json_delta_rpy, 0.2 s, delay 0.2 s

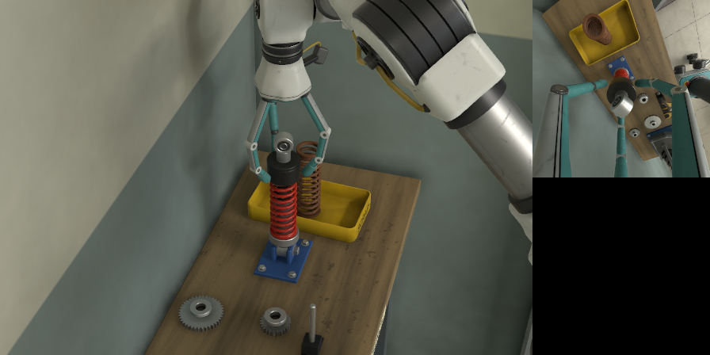R 597 -383 205, 0 0 -100, -69 72 0, 60, tips 0 -37 200, 31 18 200, -32 18 199. Base. Camera 59 599 1068, 39 -68 -62, -87 -49 -1

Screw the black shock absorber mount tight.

{"arm": {"position": {"x": 0.0, "y": 0.4, "z": 0.6}, "rotation": {"roll": 0.1, "pitch": 0.0, "yaw": 23.5}}}
